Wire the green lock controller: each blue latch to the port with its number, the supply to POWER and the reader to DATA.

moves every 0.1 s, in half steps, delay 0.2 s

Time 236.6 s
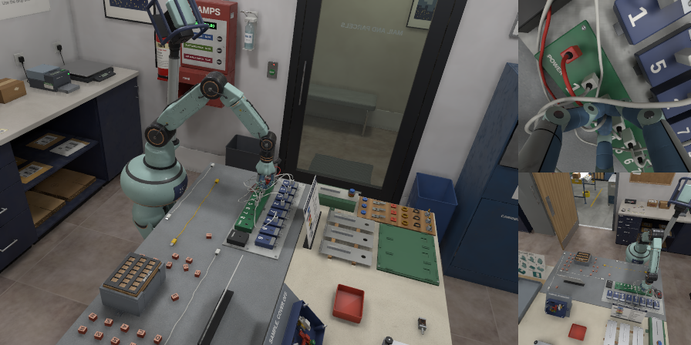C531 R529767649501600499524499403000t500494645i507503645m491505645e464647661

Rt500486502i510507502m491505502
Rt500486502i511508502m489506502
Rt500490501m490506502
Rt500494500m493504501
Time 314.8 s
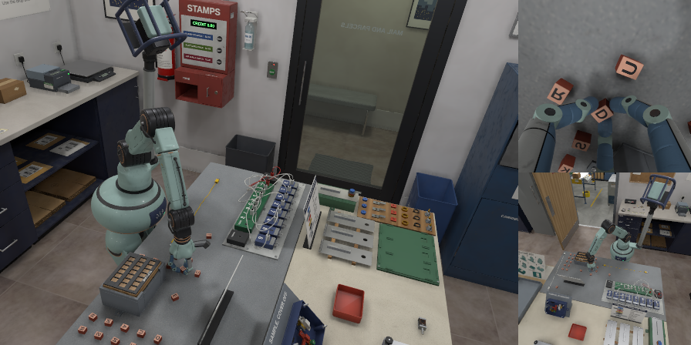C531 R453781518500600500469500405017t500483647i513508647m485509647e425651565

R500496500500494500500t500508496i492496496m509493495
R500494500500486500500t500506497i495497497m507495496
R500496500500476500500m507494496
R500498500500468500500
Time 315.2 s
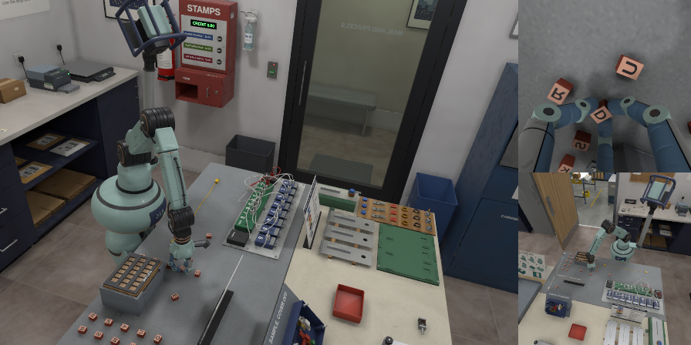C531 R453781518500600500472500404014t500483646i511507645m487508646e425651565

R500500500500462500500
R500502500500460500500
R500504500500466500500
R500504500500476500500t500505498i497498498m505496497
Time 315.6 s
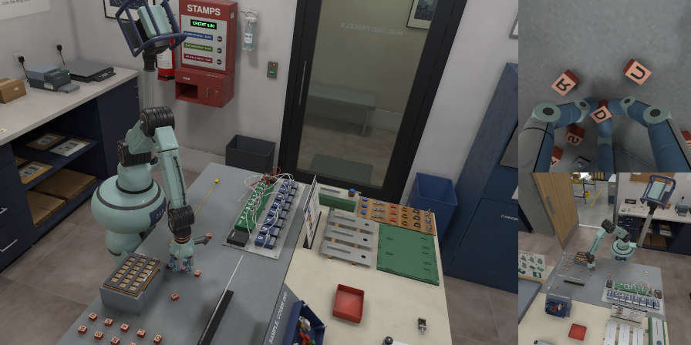C531 R453781518500600500497500400015t500483646i511506645m486508646e425651565

R500504500500486500500t500502499i499499499m502498499
Rt500499500i501500500m499500500
Rt500497500i503502500m497501500
Rt500495500i504503500m496502500
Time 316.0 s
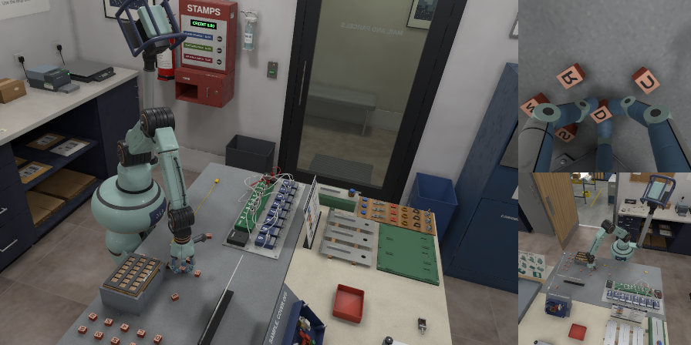C531 R453781518500600500512500401016t500482646i512507645m486508646e425651565

Rt500493500i508505501m493504500
Rt500495500m495503500
hold
Ri503501501
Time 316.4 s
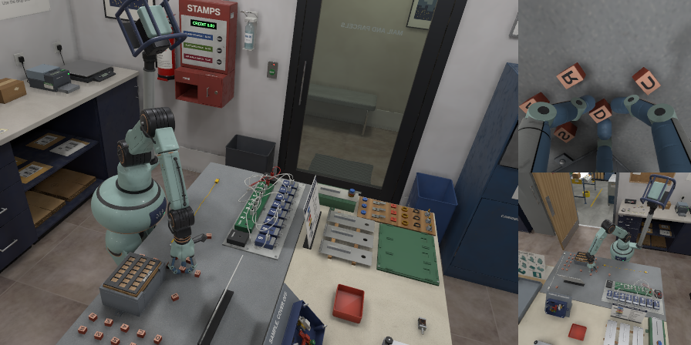C531 R453781518500600500512500401028t500476646i517510645m481511646e425651565

R500498500t500500501i502501501
R500496500
R500486500
R500474500
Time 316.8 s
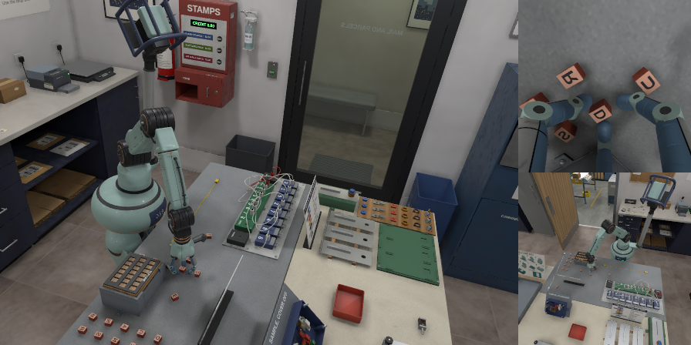C531 R453781518500600500512500401034t500475646i521512646m479512646e425651565

R500454500
R500442500
R500460500
R500486500
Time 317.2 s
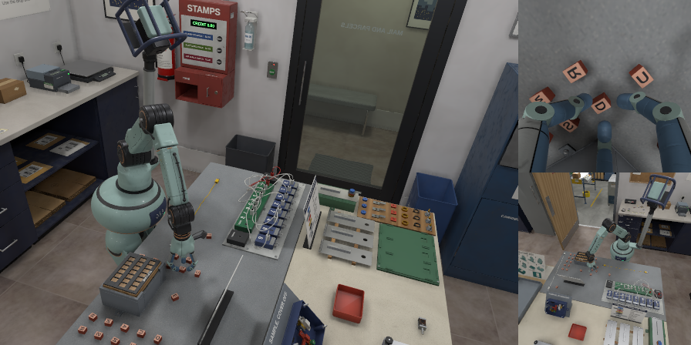C531 R453774518500600500512500401034t500475647i522512647m479512646e422646569

hold
hold
R500484500t500503499i498499499m501499500
R499464498501498502500t500506498i493496498m506497498
